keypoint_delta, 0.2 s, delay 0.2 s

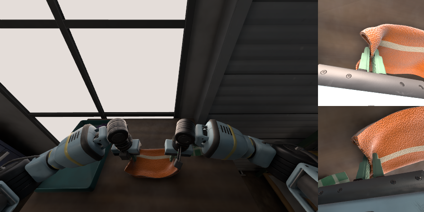R 69 516 246, -13 99 0, -99 -13 2, 9. L -126 515 247, 12 99 -1, 99 -12 -3, 8. Base. Head 0 38. Camera 553, 0 62 79, 100 0 0

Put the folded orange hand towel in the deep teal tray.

R500495499495499500505501500 L501495500495501500504500499 B500500500
